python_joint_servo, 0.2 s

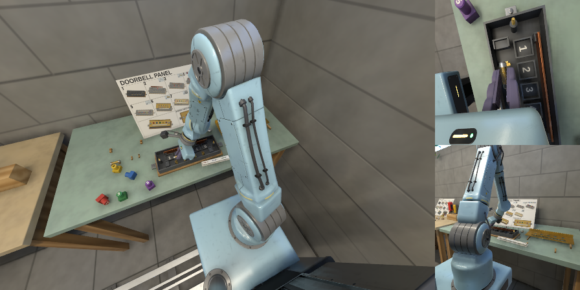R joints -15 22 -4 132 56 46 29, 416 183 72, 0 58 -81, 100 0 0, 10. Torso joints 473. Base. Camera 9 156 613, 57 -23 -79, -38 -93 0
arm.servo_j([-0.257, 0.392, -0.073, 2.312, 0.978, 0.807, 0.508])
arm.gripper.move(0.010)
torso.move(0.473)
base.move(0.000, 0.000, 0.000)

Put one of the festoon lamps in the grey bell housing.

arm.servo_j([-0.248, 0.418, -0.066, 2.321, 1.017, 0.791, 0.464])
arm.gripper.move(0.000)
